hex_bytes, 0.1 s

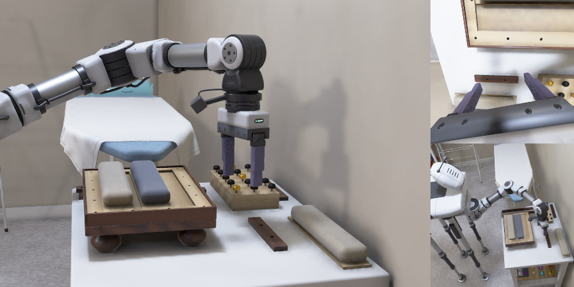R 56 270 1018, 2 100 -4, -47 4 88, 91. Base. Camera 384, 0 20 98, 100 -2 0

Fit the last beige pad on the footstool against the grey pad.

7B57E18228057EF71A2D1800800800
